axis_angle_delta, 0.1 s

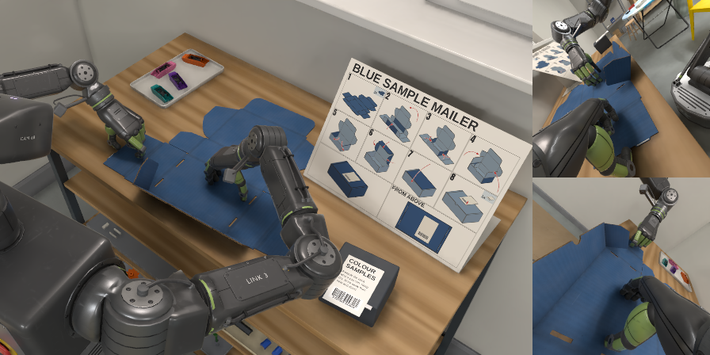R 510 -42 16, 0 0 -100, 10 100 0, 76, tips 14 1 125, 21 93 125, 4 90 124, -12 95 122, -27 96 107. L 493 243 1, 0 -6 -100, 3 100 -6, 32, tips 17 -14 108, 16 -79 107, 6 -43 74, -10 -40 66, -21 -39 59. Base. Camera -201 -567 999, 59 35 -73, 51 -86 0

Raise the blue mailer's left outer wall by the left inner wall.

right position: -0.1 -0.1 -0.8; rotation: -0.73 0.68 0.08 0.7; gripper: 7.8; thumb: 0.1 0.1 0.0; index: 0.0 -0.1 0.0; middle: -0.1 0.4 0.1; ring: 0.0 0.1 0.0; little: 0.0 0.1 0.0
left position: 0.0 -0.5 1.2; rotation: -0.47 0.14 -0.87 0.8; gripper: 2.8; thumb: -0.1 -0.4 -0.1; index: 0.0 0.0 0.0; middle: 0.0 0.0 0.0; ring: 0.0 0.0 0.0; little: 0.0 0.0 -0.1
base: 0.0 0.0 0.0
